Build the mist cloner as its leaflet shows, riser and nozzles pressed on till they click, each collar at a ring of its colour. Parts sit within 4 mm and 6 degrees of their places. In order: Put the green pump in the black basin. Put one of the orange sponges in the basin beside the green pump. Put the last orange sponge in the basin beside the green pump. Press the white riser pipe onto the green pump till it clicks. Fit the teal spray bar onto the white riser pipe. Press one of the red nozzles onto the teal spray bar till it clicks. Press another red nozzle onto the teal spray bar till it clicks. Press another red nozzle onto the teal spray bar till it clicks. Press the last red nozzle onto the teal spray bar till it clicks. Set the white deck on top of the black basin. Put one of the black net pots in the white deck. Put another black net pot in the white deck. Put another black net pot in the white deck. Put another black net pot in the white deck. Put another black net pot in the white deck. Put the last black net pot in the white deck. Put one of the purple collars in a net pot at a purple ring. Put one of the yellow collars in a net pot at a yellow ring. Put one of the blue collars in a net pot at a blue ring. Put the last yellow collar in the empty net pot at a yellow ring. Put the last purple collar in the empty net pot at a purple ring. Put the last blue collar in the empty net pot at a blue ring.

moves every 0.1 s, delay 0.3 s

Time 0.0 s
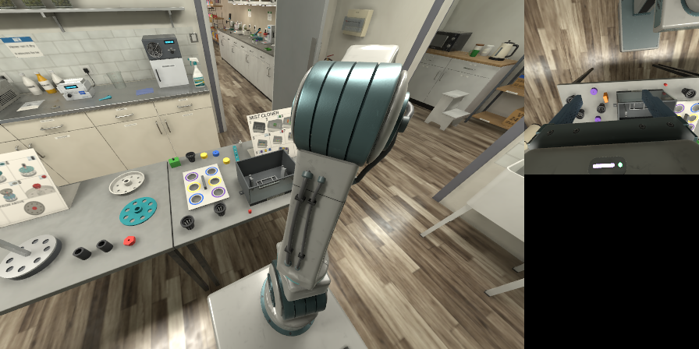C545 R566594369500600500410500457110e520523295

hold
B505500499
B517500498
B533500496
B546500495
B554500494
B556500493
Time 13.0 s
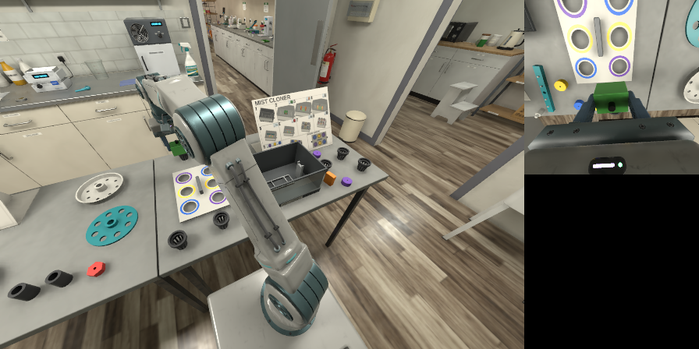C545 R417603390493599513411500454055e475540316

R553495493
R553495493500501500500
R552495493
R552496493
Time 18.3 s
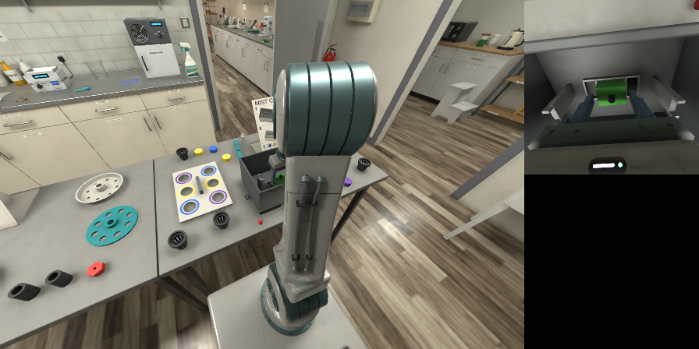C545 R517628377495599514408501461064e514523293

R541472503496531500500
R544481504496532500500
R545486504497532500500
R546490503497532501500
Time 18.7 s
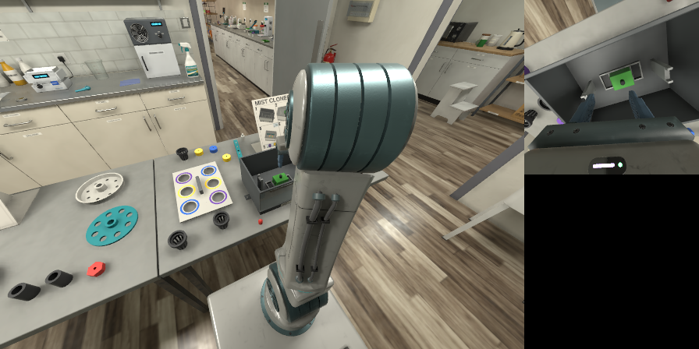C545 R525613377499599512401500488062e516522290

R547493503497532501500
R548496504497531501500
R548500505497530502500
R545511505498528502500e502511536
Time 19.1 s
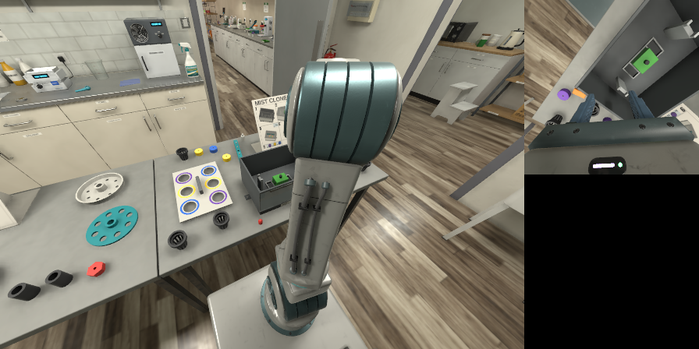C545 R547606379502600505409500540062e517523298

R538522503499523502500
R522531502499514501500
R509536500500506500500
R501534500500502499500
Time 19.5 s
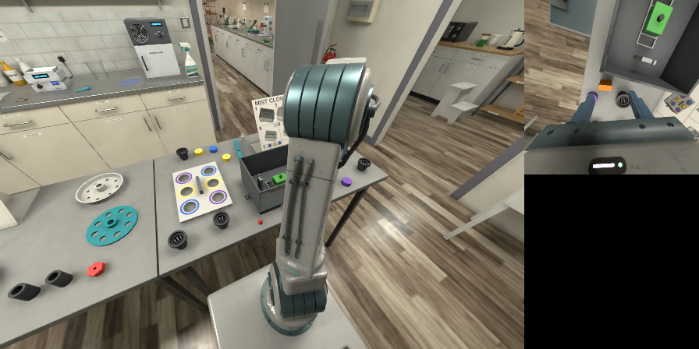C545 R564607381501600501431500572062e518527308

R499527500
R499519500
R499512500
R500506500
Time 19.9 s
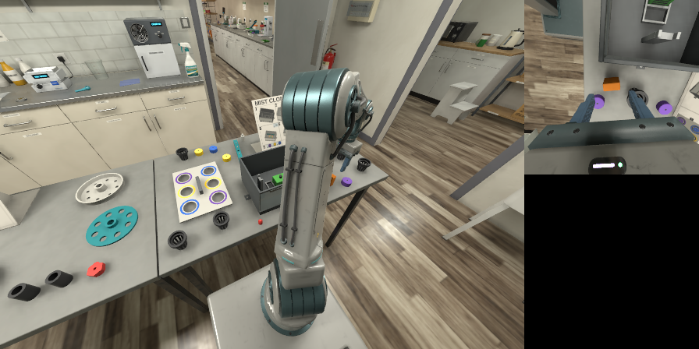C545 R570623381500600500441500581062e519531318

hold
hold
R500501500
R501507500
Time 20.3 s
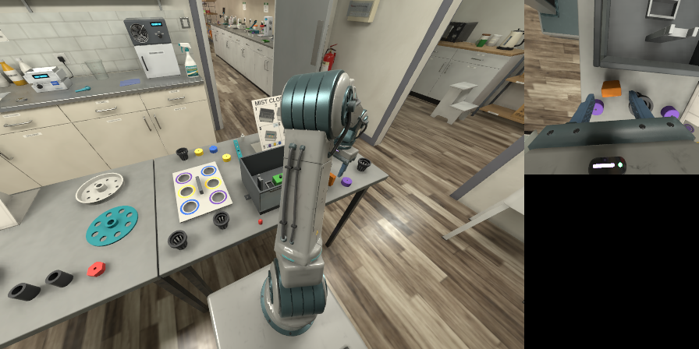C545 R570627381500600500441500581062e519531320

R501514500500499500500
R501520500
R500521500
R500517500
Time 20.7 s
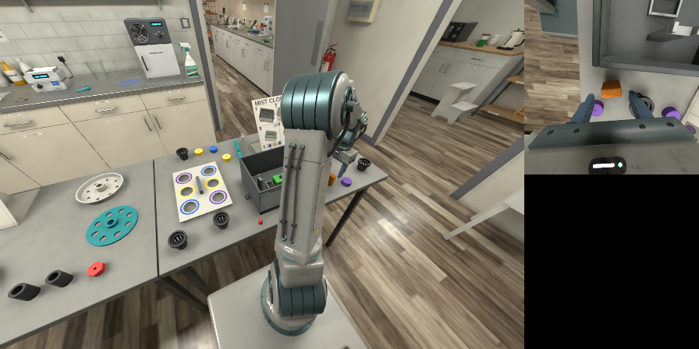C545 R570629381500600500441500581062e519532320

R500511500
R500506500
R500502500
hold
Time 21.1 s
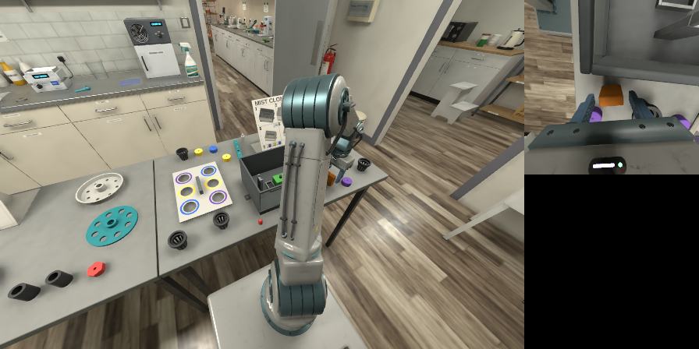C545 R570637381500600500440500580062e520534324

R500499499500500500472
hold
R500500500
R499500501
